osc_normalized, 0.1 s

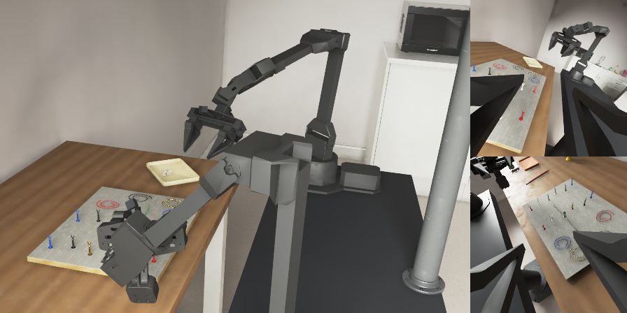R 331 -100 167, 27 71 -65, 94 -35 1, 66. L 328 199 156, 8 -99 -8, -99 -9 12, 66. Camera 31 1014 629, 17 -91 -38, -98 -21 6

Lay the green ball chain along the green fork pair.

[0.000, 0.000, 0.000, 0.000, 0.000, 0.000, -1.00, 0.000, 0.000, 0.000, 0.000, 0.000, 0.000, -0.87]
